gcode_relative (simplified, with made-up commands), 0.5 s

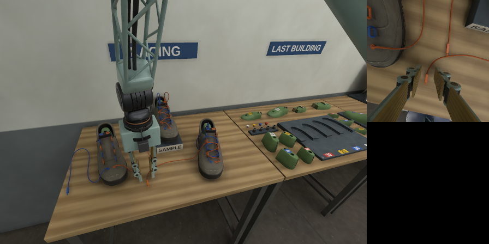R 756 180 38, -1 0 -100, 10 -100 0, 34. Camera 305 176 585, 79 -25 -56, -28 -96 3

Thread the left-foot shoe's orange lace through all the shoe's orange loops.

G91 G1 X2.3 Y0.9 Z-12.3 A0.0 B0.0 C0.3 S34.3
